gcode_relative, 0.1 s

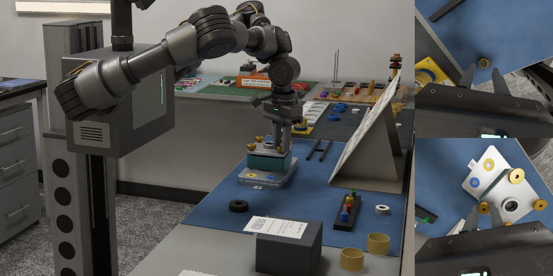R 526 18 102, -1 0 -100, -84 55 0, 25. L 424 392 49, 0 0 -100, -62 -79 0, 38. Base. Camera 908 -1486 566, -36 89 -28, 93 37 0

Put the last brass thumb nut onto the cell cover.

T1 G91 G1 X0.0 Y0.0 Z0.0 A-0.2 B-0.1 C-10.2 S20.1
